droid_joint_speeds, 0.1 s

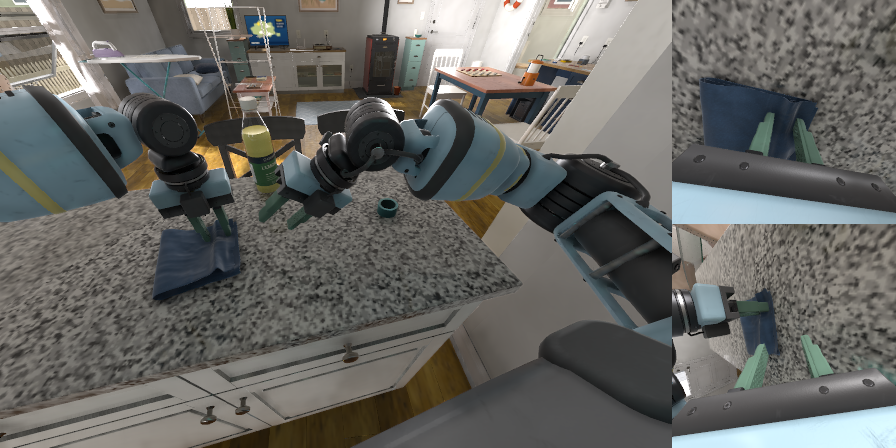R joints 115 38 -72 112 -93 61 -107, 520 -27 991, 26 65 -72, 11 -76 -65, 47. L joints 132 20 -97 77 101 -89 61, 587 99 934, 1 0 -100, 9 -100 0, 28. Torso joints 349. Camera 212 -26 1254, 69 -23 -69, -32 -95 0

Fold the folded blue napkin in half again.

[0.00, 0.01, 0.00, 0.00, 0.00, 0.00, -0.01, 0.57, 0.00, -0.08, 0.00, -0.05, -0.01, -0.02, 0.03, 0.71, 0.000]
